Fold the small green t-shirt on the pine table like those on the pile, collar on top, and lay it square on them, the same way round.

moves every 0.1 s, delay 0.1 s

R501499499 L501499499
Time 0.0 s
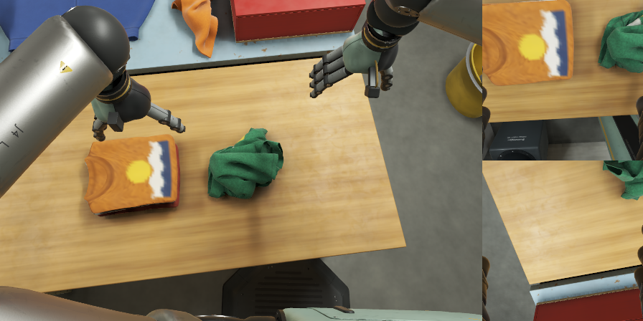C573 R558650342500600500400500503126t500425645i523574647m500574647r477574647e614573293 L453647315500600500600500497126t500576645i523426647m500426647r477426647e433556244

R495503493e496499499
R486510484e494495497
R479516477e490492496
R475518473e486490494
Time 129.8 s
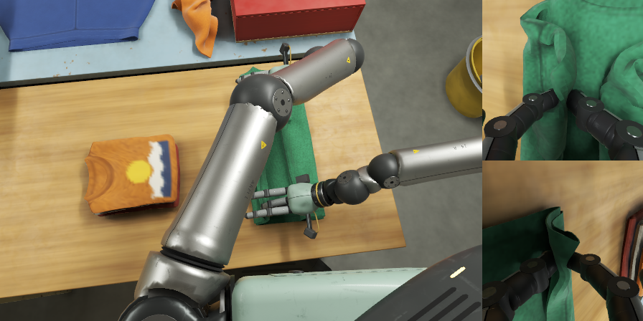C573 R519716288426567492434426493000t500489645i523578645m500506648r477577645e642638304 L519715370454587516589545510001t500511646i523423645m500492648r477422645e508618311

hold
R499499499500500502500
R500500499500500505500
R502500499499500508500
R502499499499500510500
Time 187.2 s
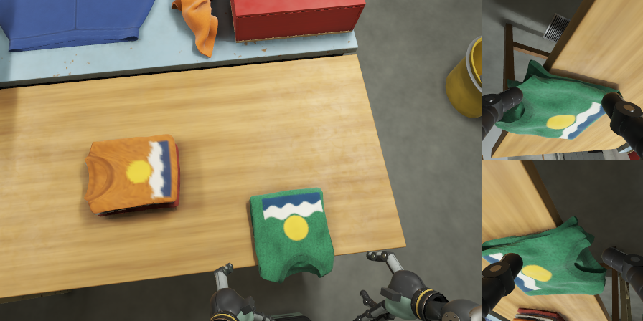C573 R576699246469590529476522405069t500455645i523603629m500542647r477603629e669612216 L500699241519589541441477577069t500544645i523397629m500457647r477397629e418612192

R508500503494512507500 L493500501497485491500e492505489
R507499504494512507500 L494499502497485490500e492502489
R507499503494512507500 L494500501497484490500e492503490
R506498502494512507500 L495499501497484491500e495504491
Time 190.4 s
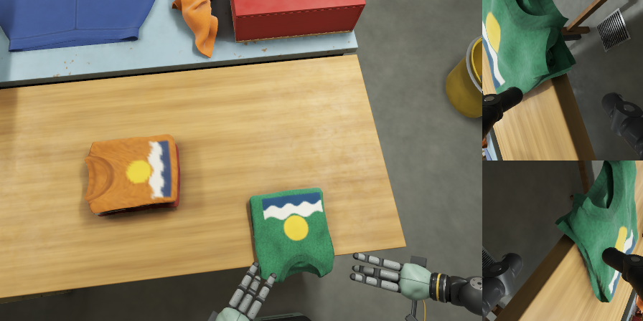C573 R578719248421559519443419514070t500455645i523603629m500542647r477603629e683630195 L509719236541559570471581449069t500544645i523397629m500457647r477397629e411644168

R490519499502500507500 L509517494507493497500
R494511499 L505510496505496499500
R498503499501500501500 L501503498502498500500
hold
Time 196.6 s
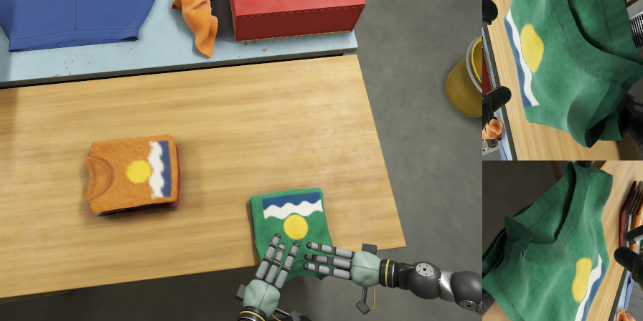C573 R551715255417553517448415511089t500446645i523603629m500553647r477603629e669638211 L523715254537553576477585452090t500555645i523397629m500447647r477397629e422652184

hold
hold
R501501499t500501500m500499500 L500501498t500497500m500501500
R502502499t500505500m500496500 L499502497t500493500m500504500
R502502499m500495500 L499502497t500494500m500505500
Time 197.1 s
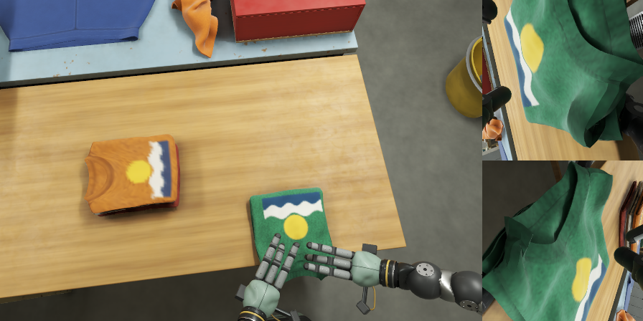C573 R551715255417553517448415511087t500447645i523603629m500552647r477603629e669638211 L523715254537553576476585452086t500552645i523397629m500448647r477397629e422652183

R501501499m500495500 L499502498t500497500m500505500
R501501499m500495500 L499502498m500505500
R502501499m500495500 L500501497t500499500m500505500
R502502499t500502500m500495500 L499501497t500498500m500505500
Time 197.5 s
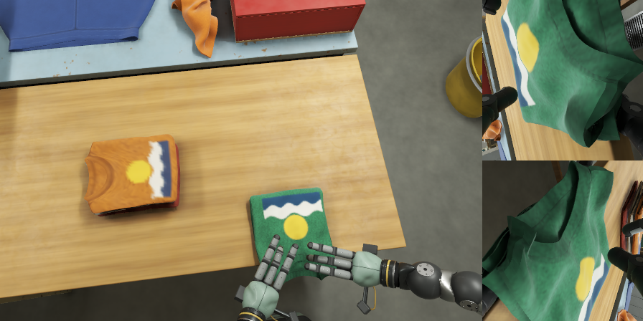C573 R552716255417553517448415511078t500450645i523603629m500546647r477603629e670638211 L522716253537553576477585452077t500550645i523397629m500454647r477397629e422653183

R502502499t500503500m500495500 L499502497t500497500m500505500
R501501499t500504500m500495500 L499502498t500496500m500505500
R501501499m500495500e498498503 L499502498m500505500
R501502498t500503500m500495500 L499501498t500497500m500505500
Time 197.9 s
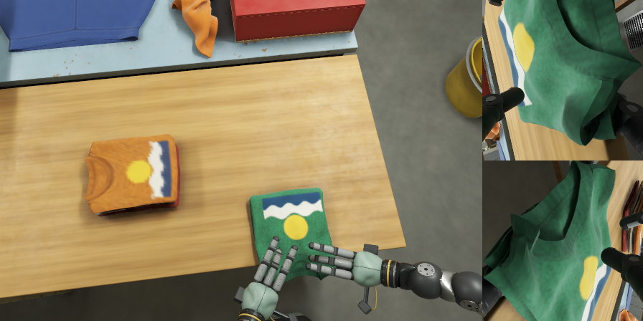C573 R552717254417553517448415511069t500453645i523603629m500540647r477603629e670638211 L522717252537553576476585452069t500546645i523397629m500460647r477397629e422654182

R502501499t500503500m500495500 L499501498t500497500m500505500
R502501499t500503500m500495500 L500501497t500496500m500505500
R502501499t500504500m500495500 L500502497t500496500m500505500
R502502499t500504500m500495500 L499502498t500496500m500505500
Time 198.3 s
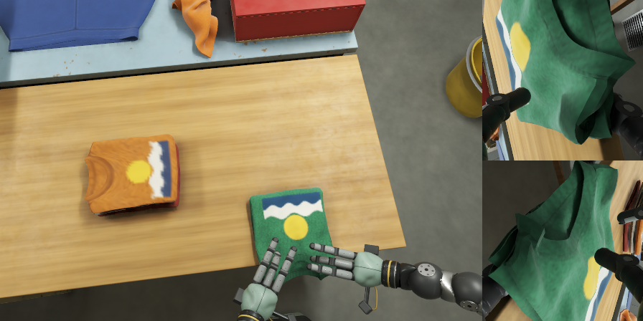C573 R553718254417553517448415511061t500456645i523603629m500534647r477603629e670638211 L522718252537553576477585452060t500543645i523397629m500466647r477397629e422654182

R502502499t500504500m500495500 L499502498t500495500m500505500
R501501499t500505500m500495500 L499501497m500505500
R501501498m500495500 L500501497t500495500m500505500
R501501498t500505500m500495500 L500501497t500495500m500505500
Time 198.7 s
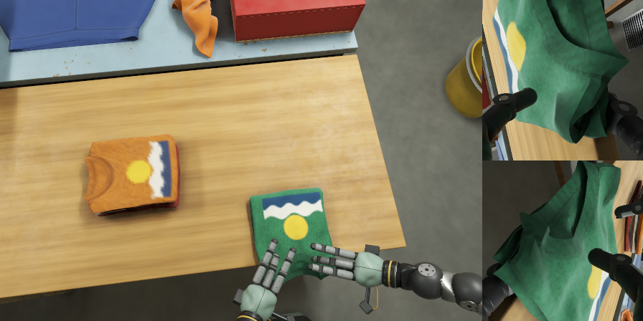C573 R554719254417553517448415511050t500461645i523603629m500529647r477603629e670639210 L521719251537553576477585452049t500539645i523397629m500471647r477397629e422655181

R502502499t500505500m500495500 L499502497t500495500m500505500
R502502499t500505500m500495500 Lt500495500m500505500
R501501499t500505500m500495500 L499502498t500494500m500505500
R501501499t500506500m500495500 L499502497t500494500m500505500
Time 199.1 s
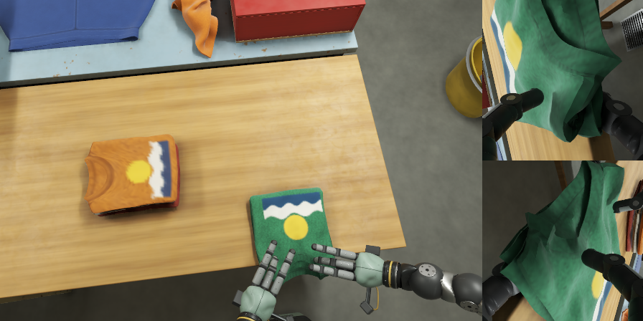C573 R555720254417553517448415511039t500466645i523603629m500523647r477603629e670639210 L521720250537553576477585452038t500533645i523397629m500477647r477397629e422655181

R501502498t500506500m500495500 L499502497t500494500m500505500
R502502498t500506500m500495500 L499501498t500494500m500505500
R502501499t500506500m500495500 L499501498t500494500m500505500
R502501499t500506500m500495500 L499501497t500494500m500505500
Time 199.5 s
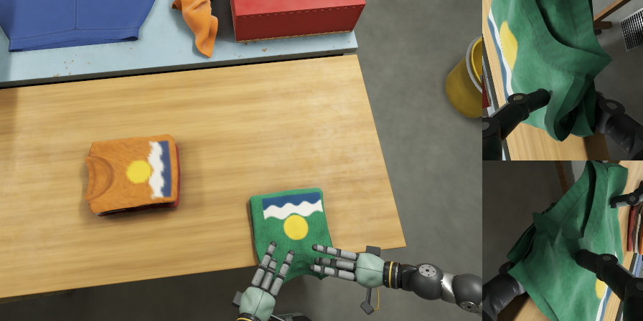C573 R555721254417553517448415511027t500472645i523603629m500517647r477603629e670639210 L521721250537553576477585452026t500526645i523397629m500483647r477397629e422655180

R502501499t500506500m500495500 L499502497t500494500m500505500
R501501499t500506500m500494500 L500502497t500494500m500505500
R501501499t500506500m500494500 L500502498t500494500m500506500
R501501499t500506500m500494500 Lt500494500m500506500
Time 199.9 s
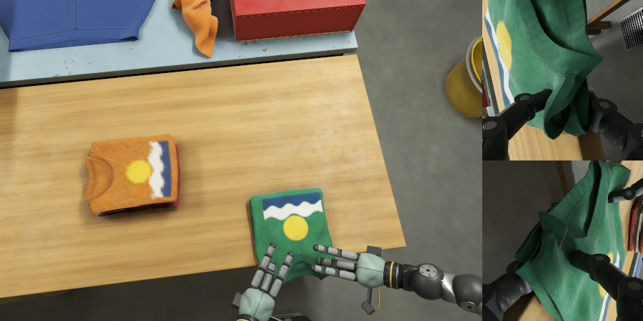C573 R556722254417553517448415511015t500479645i523603629m500511647r477603629e670640210 L520722249537553576477585452015t500520645i523397629m500487647r477397629e422656180

Rt500506500m500494500 Lt500494499m500507499
Rt500506499m500494499 Lt500493500m500508499
R500500499t500507499m500493499 Lt500494499m500506498
Rm500492499 Lt500494499m500504498
